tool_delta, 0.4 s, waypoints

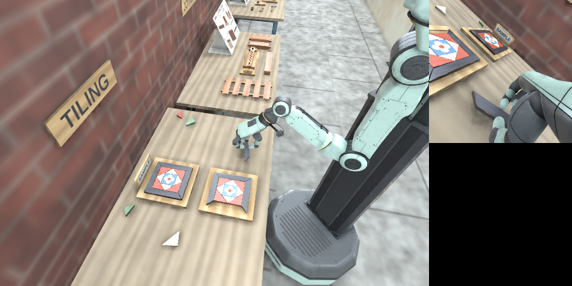R 145 851 752, 0 100 0, -100 0 2, 8, tips 23 36 129, 24 73 131, 8 53 80, -13 51 71. Base. Camera 894, 0 74 68, 100 0 0

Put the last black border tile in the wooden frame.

R602531487500501448492t501512495i502488495m500500498r500500498 B500500500
